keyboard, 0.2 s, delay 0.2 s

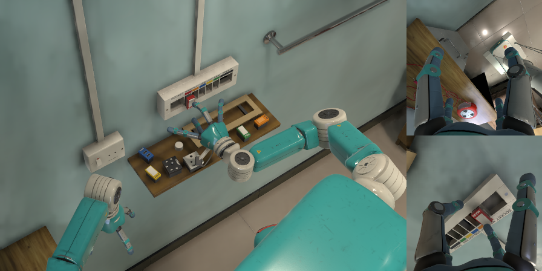R 40 1254 971, -58 1 81, -1 -100 0, 55, tips 0 -34 123, 91 0 113, 0 35 123, -89 0 114. L -172 1321 627, 0 100 0, 68 0 73, 126, tips 0 73 123, 73 0 123, 0 -73 123, -73 0 123. Base. Camera 1431, 4 81 58, 100 -5 0

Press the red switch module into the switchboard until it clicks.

R> a4 w6 ring -2 0 -1
